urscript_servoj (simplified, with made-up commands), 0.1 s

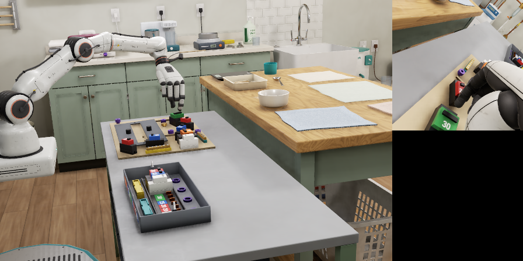R joints -31 53 47 -72 113 73, 728 243 99, -1 0 -100, 23 -97 0, 31, tips 21 30 177, 21 103 178, 9 61 105, -14 57 94, -30 56 84. Torso joints 405. Base. Camera 334 -1938 605, 21 94 -27, 97 -23 -5
servoj([-0.5380, 0.9265, 0.8246, -1.2559, 1.9646, 1.2725])
rq_move(197)
set_thumb([0.021, 0.030, 0.177])
set_index([0.021, 0.103, 0.178])
set_middle([0.009, 0.061, 0.105])
set_ring([-0.014, 0.057, 0.094])
set_little([-0.030, 0.056, 0.084])
set_torso([0.405])
set_base([0.000, 0.000, 0.0000])

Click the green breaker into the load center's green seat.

servoj([-0.5354, 0.9222, 0.8323, -1.2525, 1.9581, 1.2754])
rq_move(198)
set_thumb([0.021, 0.030, 0.176])
set_index([0.021, 0.102, 0.178])
